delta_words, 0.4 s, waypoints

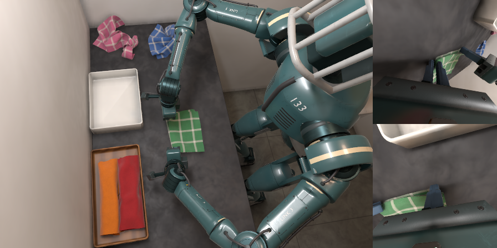R -21 1048 513, -7 100 -4, -17 3 99, 0. L 20 1040 359, 2 71 70, -13 -69 71, 9. Camera 1063, 5 91 42, 100 -6 0

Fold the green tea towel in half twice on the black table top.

R up 2 away 1 open 1 L up 2 near 2 open 8
